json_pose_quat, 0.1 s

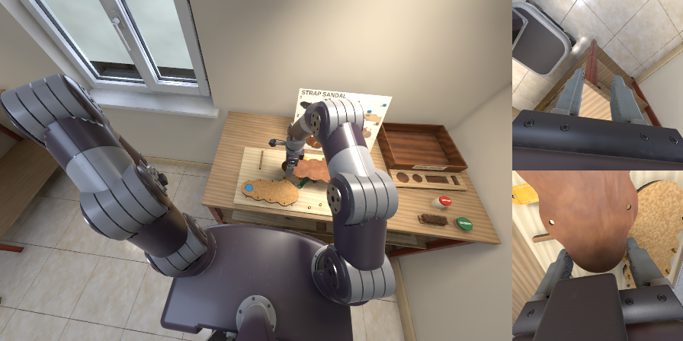R 487 -76 106, 0 0 -100, -100 0 0, 76. L 253 402 165, 1 1 -100, 84 54 1, 38. Base. Camera 9 11 846, 50 7 -86, 14 -99 0
{"right": {"position": [0.487, -0.076, 0.106], "rotation": [0.002, 0.706, -0.708, 0.001], "gripper": 0.076}, "left": {"position": [0.253, 0.402, 0.165], "rotation": [0.001, 0.479, 0.878, 0.004], "gripper": 0.038}, "base": [0.000, 0.000, 0.000]}

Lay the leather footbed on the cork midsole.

{"right": {"position": [0.458, -0.023, 0.112], "rotation": [0.004, 0.707, -0.707, -0.003], "gripper": 0.067}}
